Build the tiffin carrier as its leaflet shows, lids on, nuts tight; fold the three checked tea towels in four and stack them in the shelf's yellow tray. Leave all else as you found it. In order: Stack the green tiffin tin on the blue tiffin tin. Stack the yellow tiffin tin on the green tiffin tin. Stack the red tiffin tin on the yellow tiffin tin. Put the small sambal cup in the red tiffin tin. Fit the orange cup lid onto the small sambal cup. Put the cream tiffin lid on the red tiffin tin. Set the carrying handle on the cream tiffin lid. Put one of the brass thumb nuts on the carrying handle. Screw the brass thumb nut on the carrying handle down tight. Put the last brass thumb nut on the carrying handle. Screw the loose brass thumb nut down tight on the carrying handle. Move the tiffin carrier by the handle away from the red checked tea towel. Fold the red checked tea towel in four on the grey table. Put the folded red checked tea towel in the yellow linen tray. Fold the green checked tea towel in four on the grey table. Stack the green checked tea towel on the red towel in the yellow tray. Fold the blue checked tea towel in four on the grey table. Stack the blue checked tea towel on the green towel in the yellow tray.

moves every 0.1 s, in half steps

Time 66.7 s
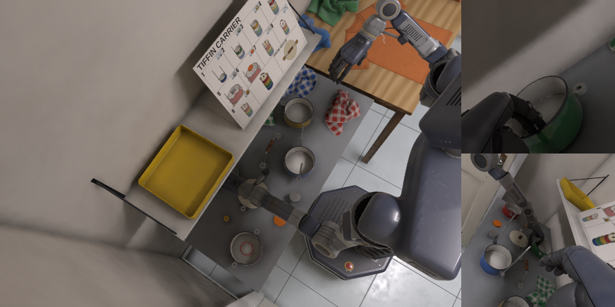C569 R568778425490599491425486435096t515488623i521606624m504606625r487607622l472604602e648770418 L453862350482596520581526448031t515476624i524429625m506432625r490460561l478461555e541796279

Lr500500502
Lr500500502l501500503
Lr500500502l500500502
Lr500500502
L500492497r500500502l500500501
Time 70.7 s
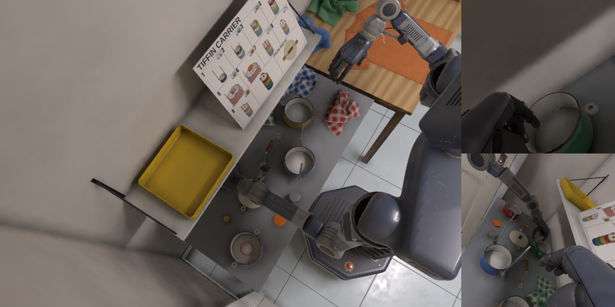C569 R568778425490599491425486435096t515488623i521606624m504606625r487607622l472604602e648770418 L453851350482596520581526448034t515487625i515420626m506457575r490460566l478461560e544797279

Lt500499500i500501500m501500500r500500501l501500500
Lt500494499i500507499m500500499r500500499l500500499
Lt500501500i500498500m500500501r500500501l500501500
Lt500501500
hold
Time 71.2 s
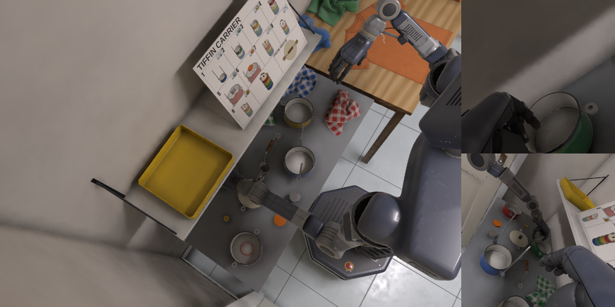C569 R568778425490599491425486435096t515488623i521606624m504606625r487607622l472604602e648770418 L453851350482596520581526448031t515485624i515422625m506457575r490460566l479462559e544797279

hold
Ll500499500
Lm500500499
L500500497500502500500t500499500
L499500496499506501500
L496502496499512501500t500496500i500503500r500500499
L496504496497516500500t501490499i501509499m500500498r500500498l500500499e477494486
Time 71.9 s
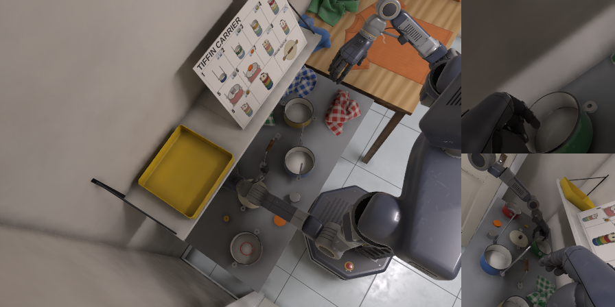C569 R568778425490599491425486435096t515488623i521606624m504606625r487607622l472604602e648770418 L453851350483596520578526444031t515485624i515422625m506457574r490460566l479461559e543797278

L496502493496518501500t500498500i500502500m500500501r500500499l501500500
L497502494496518501500t500491499i500508499m500500499r500500499l500500499
L497504494496518501500t499502501i499498501m500500501r500500501l500500501
L497504494496520501500t500502500
L495502494496520501500t500503500i500498500
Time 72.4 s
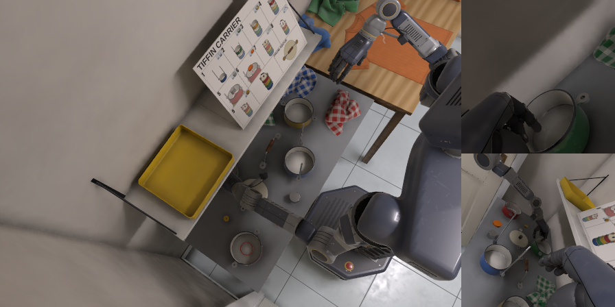C569 R568778425490599491425486435096t515488623i521606624m504606625r487607622l472604602e648770418 L451852349485597519567524430023t515479625i515426625m506457574r490460566l478461559e537795275

L497504494496518501500t500501500
L497512494497514500500t500496500i500504500
L499522496499510501500t501490499i501509499m500500498r500500498l501500498
L500526497500506500500t500497500i500501500m500500501r499500500l501500500
L501526499t500502500m500500501
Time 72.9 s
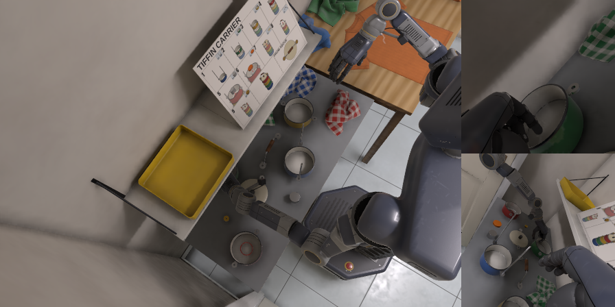C569 R568778425490599491425486435096t515488623i521606624m504606625r487607622l472604602e648770418 L451857348487597518558522422015t516474624i516432625m506457573r490460565l479461559e531793273

L501524499t499504501i499497501r500500501l500500501
L501524499
L501516499
L500506497
hold
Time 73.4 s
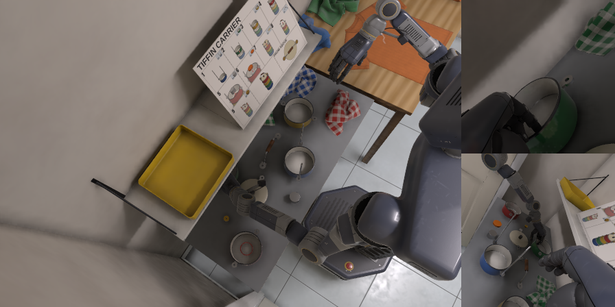C569 R568778425490599491425486435096t515488623i521606624m504606625r487607622l472604602e648770418 L450862348487597518558523422021t515478625i515428626m506457574r490460566l479461560e530793274

hold
hold
Lt500492500i500506500
hold
Li500507500
Lt500494500i500507500
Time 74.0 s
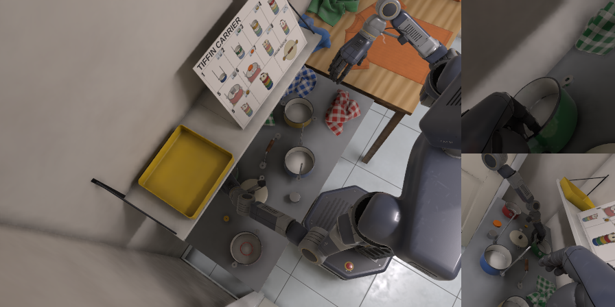C569 R568778425490599491425486435096t515488623i521606624m504606625r487607622l472604602e648770418 L450862348487597518558523422010t515470625i515435626m506457574r490460566l479461560e530793274

Lt500494500i500507500
Lt500494500i501507500
Lt500494499i501507499
Lt500494500i501507500
Lt500499500i501506500
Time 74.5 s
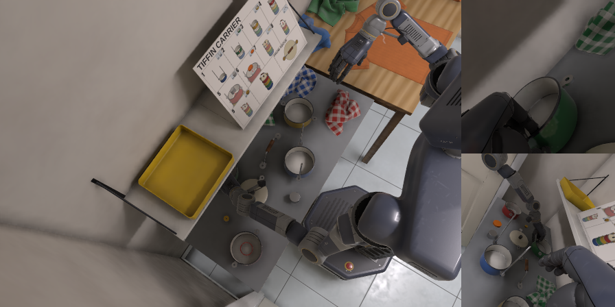C569 R568778425490599491425486435096t515488623i521606624m504606625r487607622l472604602e648770418 L450862348487597518558523422000t515464625i516445626m506457574r490460566l479461560e530793274

Lt500498499
Lt501491497i501507497m500500499r500500499l500500499
Lt502481493i503515492m500500497r500500497l500500497
Lt503473488i504524487m500500497
Lt503472487i504524486m500500497r500500497
